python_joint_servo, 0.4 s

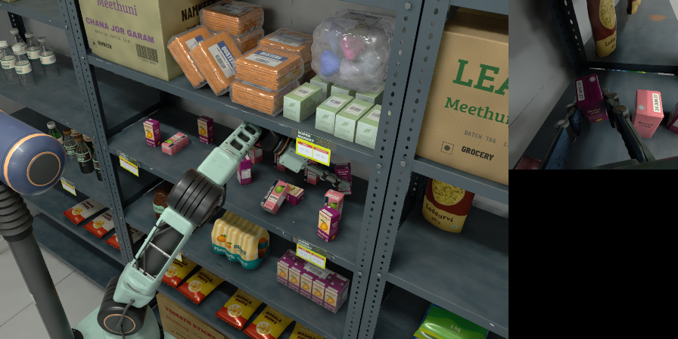R joints 55 30 70 91 90 -78 93, 610 -258 1222, 38 -78 -50, -88 -47 4, 34. Torso joints 318. Base. Camera -366 -681 2021, 65 48 -59, 59 -81 -1
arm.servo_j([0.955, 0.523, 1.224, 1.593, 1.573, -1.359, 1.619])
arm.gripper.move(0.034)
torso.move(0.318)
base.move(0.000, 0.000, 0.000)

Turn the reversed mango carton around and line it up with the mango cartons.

arm.servo_j([1.325, 0.368, 1.459, 1.838, 1.577, -0.993, 1.546])
arm.gripper.move(0.032)
